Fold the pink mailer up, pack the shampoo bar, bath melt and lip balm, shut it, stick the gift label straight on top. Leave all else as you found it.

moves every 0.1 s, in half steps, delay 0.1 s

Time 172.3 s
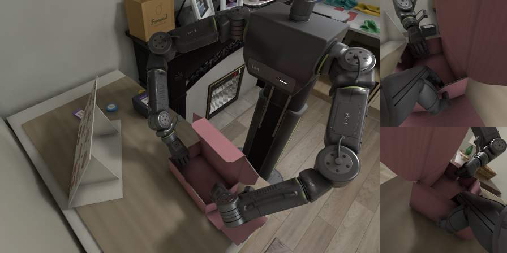C547 R498698388518597514557501418009t512531603i517552604m503553604r489555601l477553592e476613460 L536695346546584527564490424000t514472590i517460589m505462550r491464547l482465542e594624328

hold
Rt504519491i500489496l500498499
R503506502t503514495i500492498m500497499
R502510501t502510496i500494498m500498499r500500501
R502516501t502508498i501495499m500499500
R501522503t502506499i501496499l501500500
R502526504t501505499i500498499m501500500
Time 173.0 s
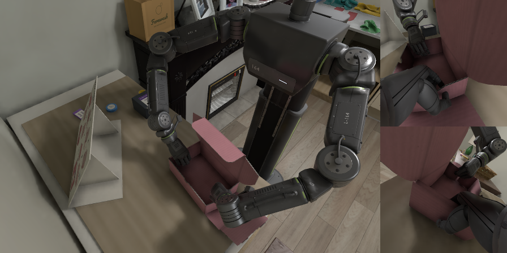C547 R498699388518597513557501418011t513529603i518552605m503553604r490555602l476552591e476614460 L536695346546584527564490424000t514472590i517460589m505462550r491464547l482465542e593624328

R501528506t500507498i500498499r500499500e506518494
R501528506t500506498m500501500
hold
hold
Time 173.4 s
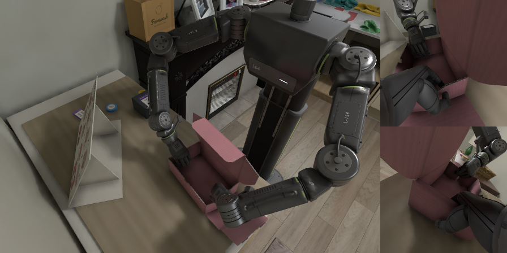C547 R498699388516598512557501418012t514528604i518551604m504554604r490554602l476552591e476613459 L536695346546584527564490424000t514472590i517460589m505462550r491464547l482465542e593624329

Rt500506499i500499500
Rt499505499
hold
hold
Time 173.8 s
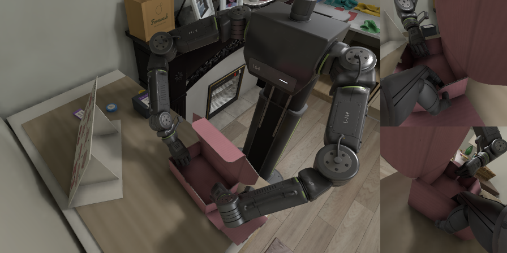C547 R498699388516598511557501418013t514527604i518552605m503554604r490554602l476552591e476613459 L536695346546584527564490424000t514472590i517460589m505462550r491464547l482465542e593624329

hold
R502512508t500508497i499497499m500499500r500499500
R502502508t501518493i499492497m500497499r500498500
R503496507t502527487i499487495m500494498r500497499l501499500
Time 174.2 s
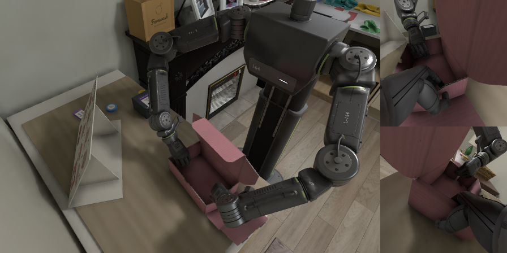C547 R498699388516598512557501418011t514529604i517551604m503553604r490553602l476552592e476613459 L536695346546584527564490424000t514472590i517460589m505462550r491464547l482465542e593624328

R503492507r500497499
R502492504t504526487m500496499r500497499
Rt504527487i500491497m500497500
Rt505526487i500490496
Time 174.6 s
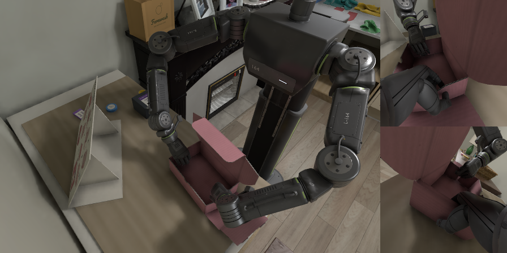C547 R498698389517598514558502418005t512531603i517548603m503549603r490550601l477551591e476612460 L536695346546584527564490424000t514472590i517460589m505462550r491464547l482465542e594624328

R502496501499502494500t505527487i500489496m500496499r500499500
Ri499488495l500499500
Rt505527486
Rm501496498r500499500
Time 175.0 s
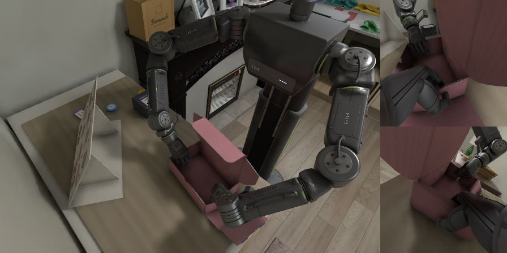C547 R498698389518597514558501419004t512531603i516548604m503548603r490549601l476550591e476612460 L536695346546584527564490424000t514472590i517460589m505462550r491464547l482465542e594624328

Rl501499500
hold
Rr500499500
Rt505525487i501489496
R502504501501504498500t505523490i501491497m500497499
R501508498504504500500t504521491i501492497
R503512499506502502500t504519492i500493497m500498499
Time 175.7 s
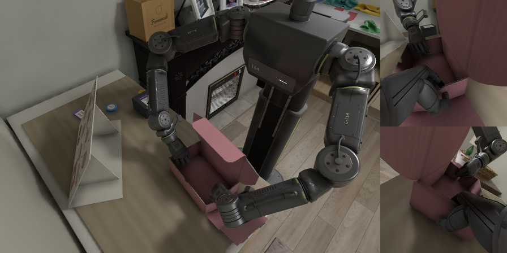C547 R498699389517597515557503418005t513531604i518548604m504548604r489549601l477549591e476612459 L536695346546584527564489424000t514472590i517460589m505462550r491464547l482465542e594624328

R503514499506502502500t504518492
R503518499t504518493i499494498
R502522501506502499500t503517493
R502524501i499495498
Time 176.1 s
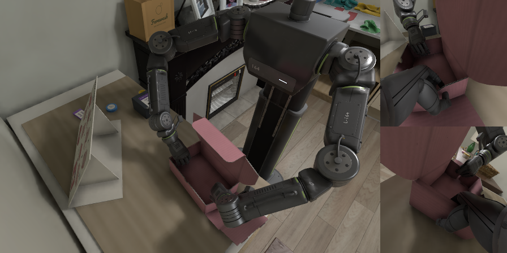C547 R498699388515598516557505418005t514531604i517548604m504548603r489549601l477549591e476612458 L536695346546584527564489424000t514472590i517460589m505462550r491464547l482465542e593624328

R502528501t501516493i500494498m500499500
hold
Rt501516494
hold
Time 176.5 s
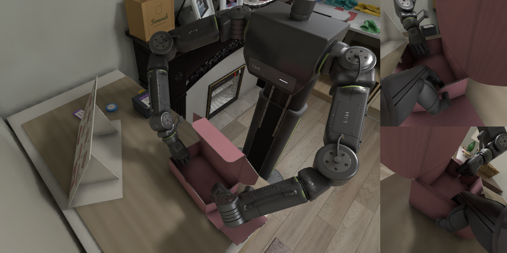C547 R498699388514598516557505418005t514530604i518547604m504549603r489549601l477549591e476612458 L536695346546584527564489424000t514472590i517460589m505462550r491464547l482465542e593624329

hold
R504512505t500514495i499496498m499500500
R506502506t500512496i499497499r500500501
R507504504509502497500t500511496m500501500e500494488
R506508502513502499500t500510497i500497499e502490478
